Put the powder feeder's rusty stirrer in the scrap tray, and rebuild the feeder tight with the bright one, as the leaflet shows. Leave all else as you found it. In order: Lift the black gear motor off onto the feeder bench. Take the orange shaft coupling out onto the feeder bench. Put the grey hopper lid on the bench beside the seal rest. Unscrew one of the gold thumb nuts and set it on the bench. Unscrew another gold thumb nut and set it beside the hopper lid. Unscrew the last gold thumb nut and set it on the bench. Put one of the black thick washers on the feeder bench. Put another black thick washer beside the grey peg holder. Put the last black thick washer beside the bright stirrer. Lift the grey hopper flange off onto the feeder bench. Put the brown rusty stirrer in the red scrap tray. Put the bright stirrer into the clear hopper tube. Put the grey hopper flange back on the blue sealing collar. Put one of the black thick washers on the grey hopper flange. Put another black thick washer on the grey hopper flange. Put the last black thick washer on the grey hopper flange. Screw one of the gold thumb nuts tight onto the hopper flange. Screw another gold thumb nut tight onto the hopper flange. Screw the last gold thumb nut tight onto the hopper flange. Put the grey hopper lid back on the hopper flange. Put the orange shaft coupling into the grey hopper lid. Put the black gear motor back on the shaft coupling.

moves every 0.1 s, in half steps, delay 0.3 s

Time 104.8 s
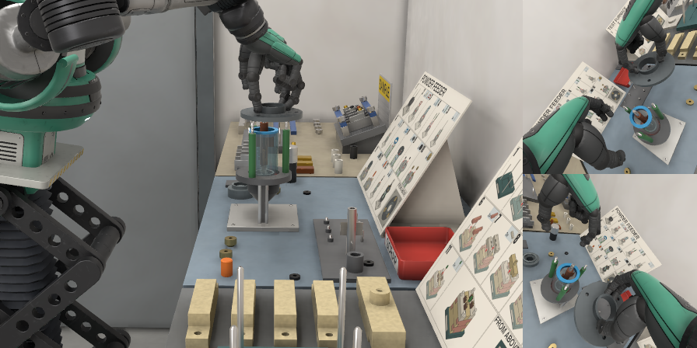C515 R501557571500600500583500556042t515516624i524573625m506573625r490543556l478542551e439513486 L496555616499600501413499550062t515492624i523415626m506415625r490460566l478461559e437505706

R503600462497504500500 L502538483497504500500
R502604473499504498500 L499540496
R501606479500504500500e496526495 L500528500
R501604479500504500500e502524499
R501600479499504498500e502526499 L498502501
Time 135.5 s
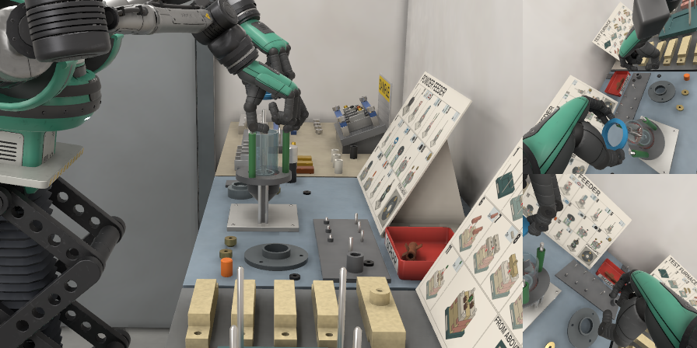C515 R503570559502600500599498510012t518528606i518566607m507544574r490540566l478539559e435518481 L497557606500600501419499559052t515490624i523423625m506423625r490457556l478458551e446506699

R501598476501466502500 L498544501
R502574480500474500500 L500524500
R500554487500482500500
R501526494500490500500
hold
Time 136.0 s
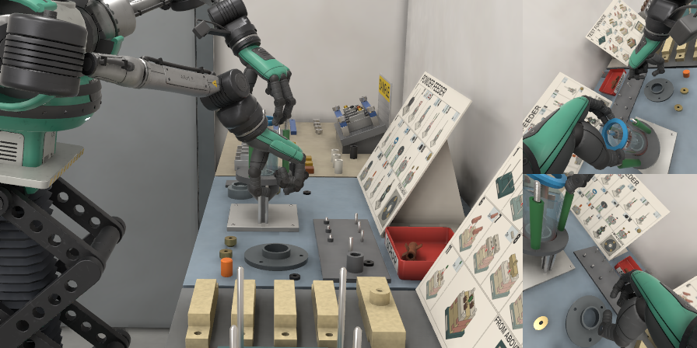C515 R504596551500600500591500542012t518528606i518566607m507544574r490540566l478539559e429527477 L498569603500600501419500559052t515490624i523423625m506423625r490457556l478458551e449509696

R500500500
hold
Ri500500501
Rt500497504i499504506m499500504
Rt500487514i500516516m498504523
Rt500473517i501530516m498528544
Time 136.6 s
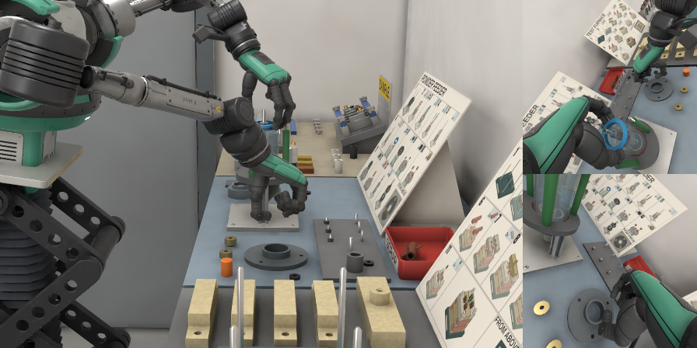C515 R504603550500600500587500550012t518528606i518566607m507544574r490540566l478539559e429529477 L497570603500600501419500559052t515490624i523423625m506423625r490457556l478458551e450509696

Rt499466512i505532509m500552544
Rt499473503i503520501m502553527
Rt497486498i504509498m501537507
Ri503502499m501517500
hold
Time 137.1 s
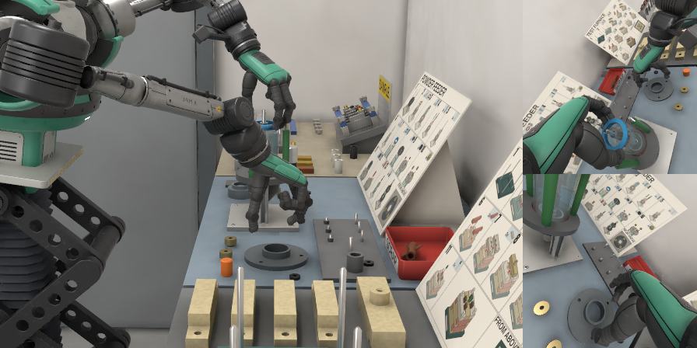C515 R504603550500600500587500550079t517496625i520601625m505580623r490540566l478539559e429529477 L497570603500600501419500559052t515490624i523423625m506423625r490457556l478458551e450509696

Rt500501501i501501500m500499500
Rt500511502i501496500m500492500 L500502500
Rt500517502i501491500m500488500 L500506500502500499500
Ri500490500m500488500 L497510500
Rt500510499i500490499m500488500 L497512500
